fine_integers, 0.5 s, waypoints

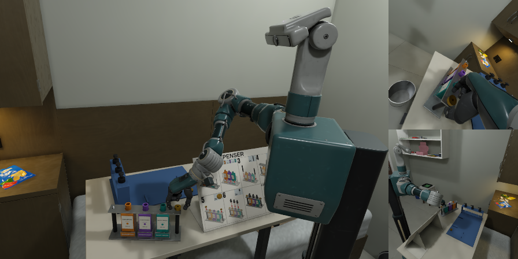R 399 -84 136, 5 1 -100, 92 40 5, 24, tips 15 19 124, 15 74 125, 6 43 74, -10 40 66, -22 39 59. Base. Camera 137 634 741, 27 -90 -36, -95 -30 5
39932,-8388,13584,17019,26001,572,2449,1526,1947,12427,1480,7443,12524,645,4350,7411,-1016,3991,6591,-2152,3931,5949,0,0,0

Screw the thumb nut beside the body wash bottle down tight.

39929,-8781,13561,17039,25958,675,2430,1534,1987,12440,1477,7466,12538,642,4359,7430,-1022,3983,6594,-2110,3912,5968,5,-5,-5
